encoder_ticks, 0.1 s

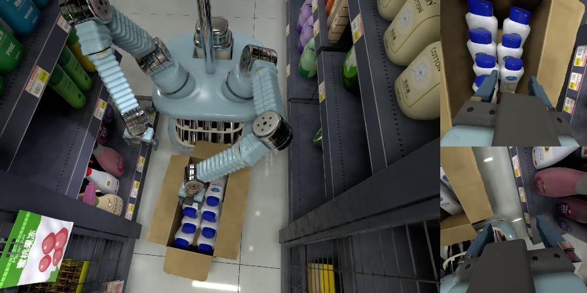R joints -23 17 -18 135 -41 40 45, 370 -227 387, -1 -18 -98, -8 -98 18, 94. L joints 7 70 36 96 -89 45 73, 560 -28 235, 24 -15 -96, -17 -98 11, 68. Torso joints 100. Camera 758 152 1312, -40 -7 -92, -10 99 -3
1783,2239,1844,3588,1584,2506,2560,94,2127,2841,2454,3142,1035,2555,2879,68,100

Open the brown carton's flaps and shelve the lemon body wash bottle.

1783,2239,1844,3587,1585,2506,2559,94,2125,2853,2448,3130,1030,2551,2878,68,100
